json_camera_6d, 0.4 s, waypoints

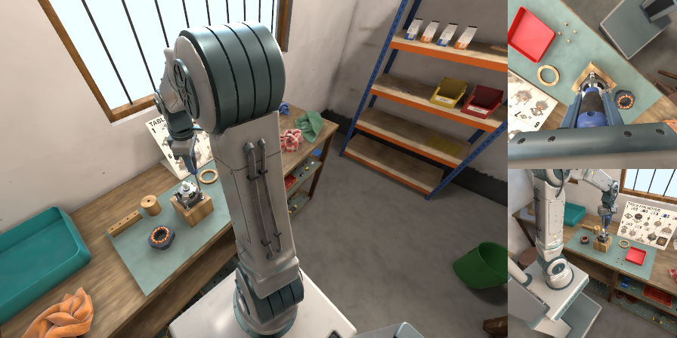R -203 -16 682, 0 68 73, 3 73 -68, 31. Base. Camera 781, 0 -68 -73
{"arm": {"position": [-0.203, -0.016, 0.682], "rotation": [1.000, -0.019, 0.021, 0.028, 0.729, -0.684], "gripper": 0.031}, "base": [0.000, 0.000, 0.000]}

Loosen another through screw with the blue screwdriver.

{"arm": {"position": [-0.203, -0.015, 0.683], "rotation": [0.622, -0.571, 0.535, 0.783, 0.456, -0.423], "gripper": 0.000}, "base": [0.000, 0.000, 0.000]}
